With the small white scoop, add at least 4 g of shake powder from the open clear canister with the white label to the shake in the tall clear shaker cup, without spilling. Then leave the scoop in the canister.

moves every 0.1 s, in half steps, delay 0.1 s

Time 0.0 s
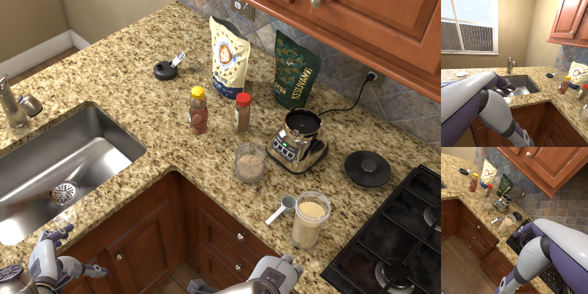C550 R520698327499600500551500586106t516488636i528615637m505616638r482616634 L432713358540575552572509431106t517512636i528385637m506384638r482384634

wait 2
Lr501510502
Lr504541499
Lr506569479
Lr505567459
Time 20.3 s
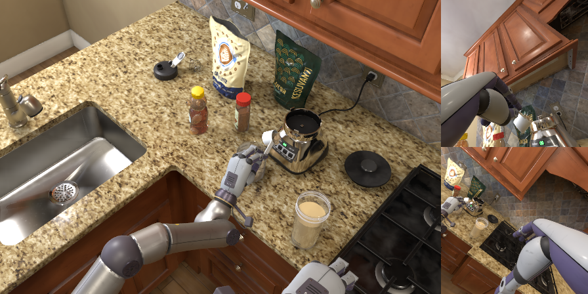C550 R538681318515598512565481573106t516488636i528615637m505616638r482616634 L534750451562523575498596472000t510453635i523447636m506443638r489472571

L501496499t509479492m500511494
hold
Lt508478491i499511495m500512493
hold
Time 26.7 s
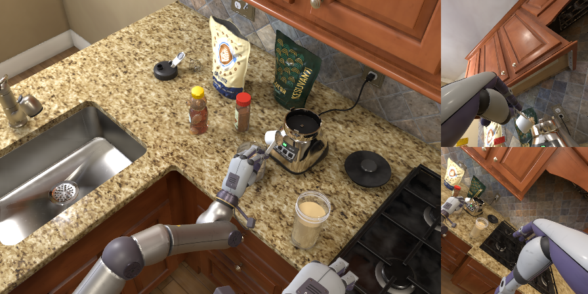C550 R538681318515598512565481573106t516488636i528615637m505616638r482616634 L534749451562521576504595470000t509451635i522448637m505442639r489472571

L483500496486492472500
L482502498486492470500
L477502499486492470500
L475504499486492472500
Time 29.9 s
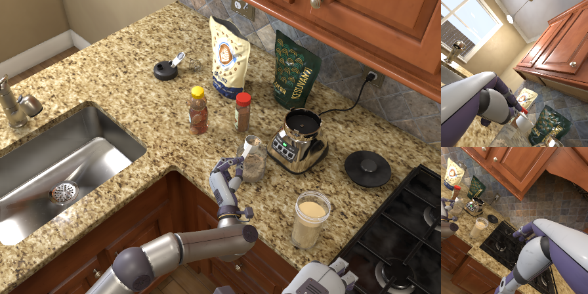C550 R538681318515598512565481573106t516488636i528615637m506616638r482616634 L517753449553504585579535449000t509451635i522449636m506442639r489472571

hold
hold
hold
hold
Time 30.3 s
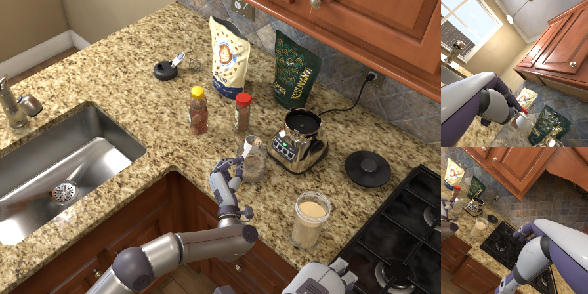C550 R538681318515598512565481573106t516488636i528615637m506616638r482616634 L517753449553504585579535449000t509451635i522449636m505442639r489472571

hold
hold
hold
hold
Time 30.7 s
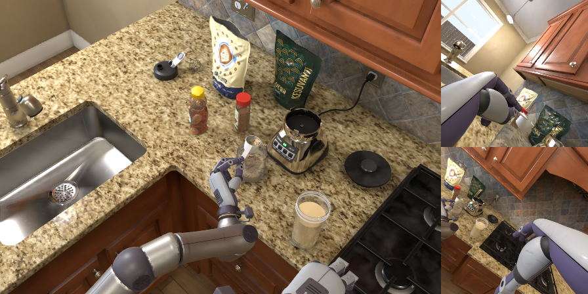C550 R538681318515598512565481573106t516488636i528615637m505616638r482616634 L517753449553504585579535449000t509451635i522449636m506442639r489472571

hold
hold
hold
hold
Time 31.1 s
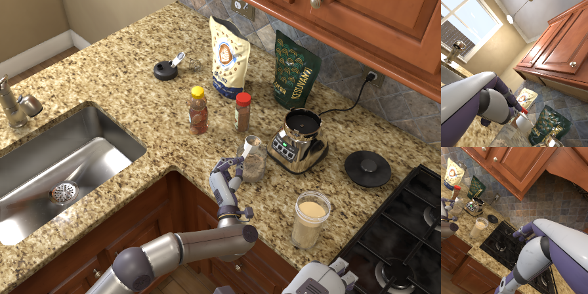C550 R538681318515598512565481573106t516488636i528615637m506616638r482616634 L517753449553504585579535449000t509451635i522449636m506442639r489472571

hold
hold
hold
hold
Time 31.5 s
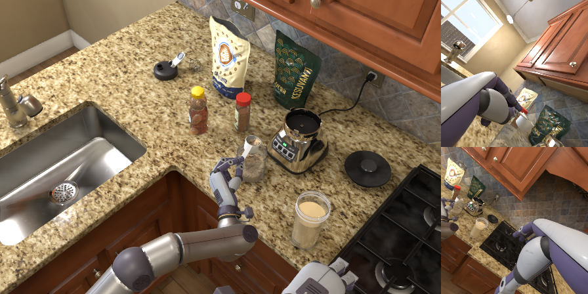C550 R538681318515598512565481573106t516488636i528615637m505616638r482616634 L517753449553504585579535449000t509451635i522449636m506442639r489472571

hold
hold
hold
hold
